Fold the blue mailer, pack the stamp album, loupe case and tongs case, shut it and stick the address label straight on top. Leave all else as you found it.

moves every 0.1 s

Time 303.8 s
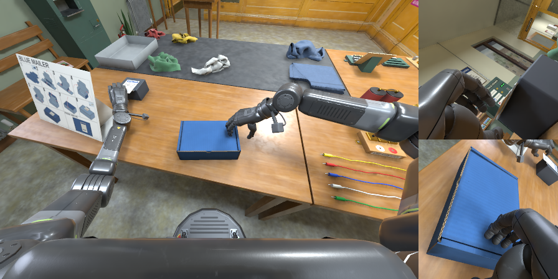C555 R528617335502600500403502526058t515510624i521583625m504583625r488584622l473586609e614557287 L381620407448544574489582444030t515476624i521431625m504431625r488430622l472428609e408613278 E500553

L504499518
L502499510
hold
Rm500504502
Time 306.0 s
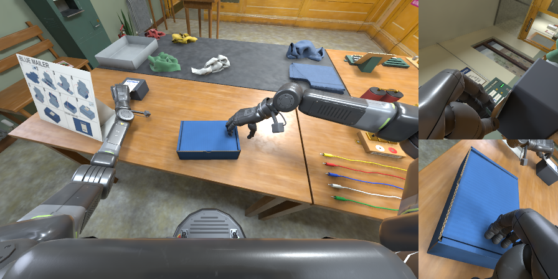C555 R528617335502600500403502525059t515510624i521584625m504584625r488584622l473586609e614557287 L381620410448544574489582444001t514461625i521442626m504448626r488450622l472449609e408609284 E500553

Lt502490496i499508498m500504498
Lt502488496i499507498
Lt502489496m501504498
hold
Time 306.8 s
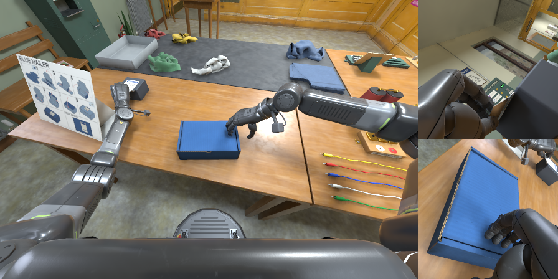C555 R528617335502600500403502525058t515510624i521583625m504583625r488584622l473586609e614557287 L381618411448544574489582444000t515459624i521445625m504449625r488451622l472450609e409609284 E500553

L503480504t501493497i500504498
L507470508t500494498i500501499
L513463510
L520461507501500500500t501493498i500501500
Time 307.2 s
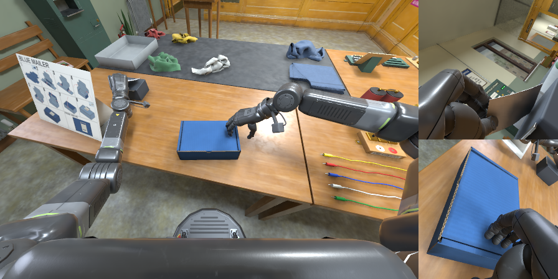C555 R528617335502600500403502525058t515510624i521583625m504583625r488584622l473586609e614557287 L385606414449544574489582444000t515459624i521445625m504450625r488451622l472450609e414609286 E500553

Rm500506502 L524465502501499500500t500495499m500503499
Rm500506502 L532473491501498500500
L541483479501498500500m501503498
L548493468501498500500t500494498
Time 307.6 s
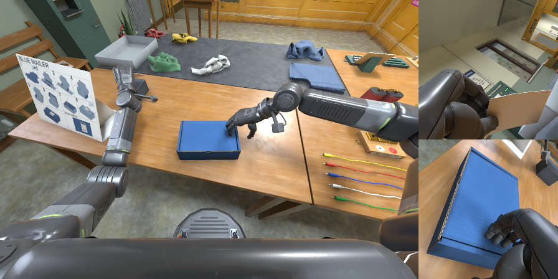C555 R528617335502600500403502525058t515510624i521583625m504583625r488584622l473586609e614557287 L399597409447543573491583445000t515459624i521445625m504450625r488451622l472450609e417612285 E500553

L551496462501498500500i500503499
L551498460501497500500t500492497i500504499m500504498
L551498459502497500500e514520474
L551499459502497500500e503513478
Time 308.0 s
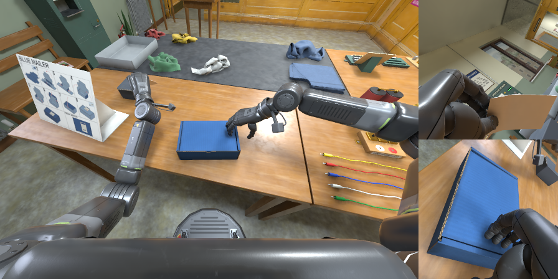C555 R528617335502600500403502525059t515510624i521583625m504584625r488584622l473586609e613557287 L420596393445542572493584446000t515459624i521445625m504449625r488451622l472450609e424622274 E500553

Rm499506502 L550499460502497500500t500491497i500505498m500506497r500501500e502510482
L552499459502497500500e504509485
L552499459502497500500e504506490
L551499460502497500500e502502496
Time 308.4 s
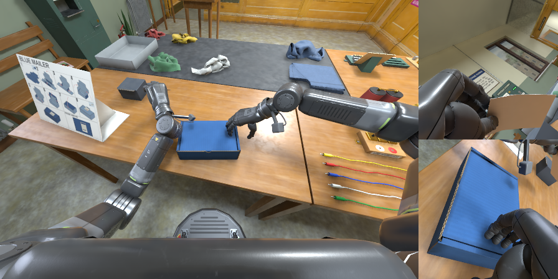C555 R528617335502600500403502525059t515510624i521583625m504584626r488584622l473586609e614557288 L441596376442540571495585448000t515459624i521446625m503450625r488452622l472450609e425625268 E500553

L551499460502497500500e504500502
L551499461e505497508
Rm500505501 L551499461502498500500e516500506
L550499461502497500500e529505499
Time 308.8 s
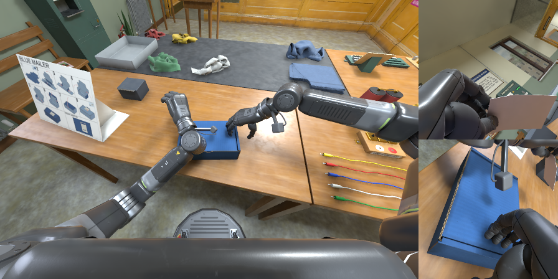C555 R528617335502600500403502525059t515510624i521583625m504584625r488584622l473586609e614557287 L462596360440539570497586450000t515459624i521446625m503450625r488452622l472450609e428625269 E500553

L551499460502497500500e539508493
L551498460502497500500e542506490
L551498460502497500500e541503493
L550499461501497500500e533495507
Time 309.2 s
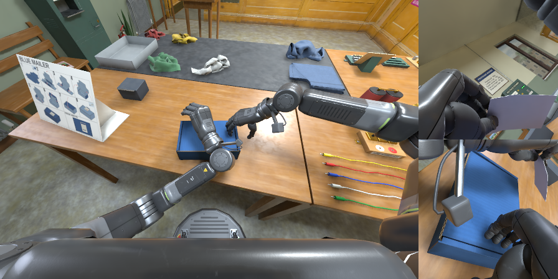C555 R528617335502600500403502525059t515510624i521583625m504584625r488584622l473586609e613557288 L483595343437537569499587452000t515459624i521446625m503450625r488452622l472450609e444628266 E500553

L550501461501497500500e528487521
L542505467502498500500e523484525
Rm500503501 L533510473501498500500e520486519
L522513483t499491497i500504499e515491512
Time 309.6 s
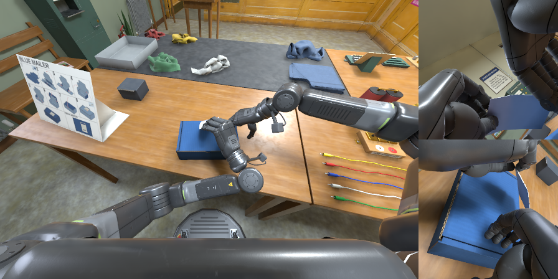C555 R528617335502600500403502525059t515510624i521583625m504584625r488584622l473586609e613557288 L499598330436536568500588453000t515459624i521446625m503450625r488452622l472450609e454623274 E500553

L512512491500499500500e509494507
Rm500503502 L504509497t499492497i500503499e503498503
L500504499t498495498i500502499m501504498e501499501
Rm500503502
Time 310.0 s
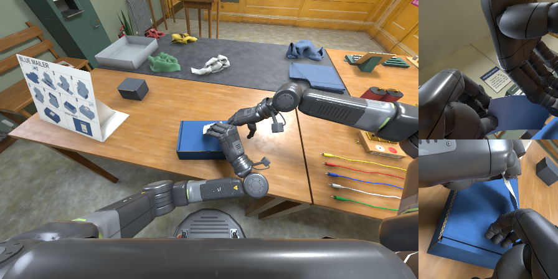C555 R528617335502600500403502525059t515510624i521583625m504584625r488584622l473586609e613557288 L501601328435535567500588453000t514459624i521445625m504450625r488452622l472450609e456621275 E500553

hold
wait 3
L498500502
hold
Rm500503501
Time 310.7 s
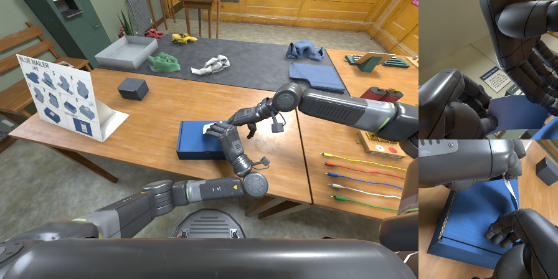C555 R528617335502600500403502525059t515510624i521583625m504584625r488584622l473586609e613557288 L501601329435536567500588453000t514459624i521445625m504450625r488452622l472450609e456621276 E500553

hold
hold
L499500500499502503500
L499502499497505507500
L499504499494508511500
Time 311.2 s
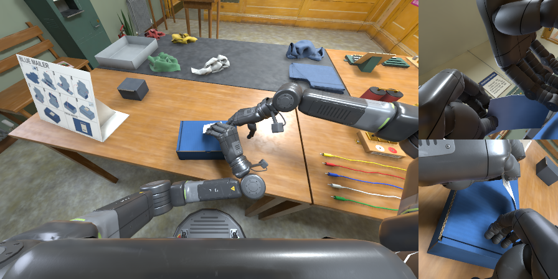C555 R528617335502600500403502525059t515510624i521583625m504584625r488584622l473586609e613557288 L501602329436533569492587451000t514459624i521445625m504450625r488452622l472450609e454621276 E500553

L499507498492509514500
Rm500502501 L499511497493507511500
L499516497495504507500
L499517497e496507489
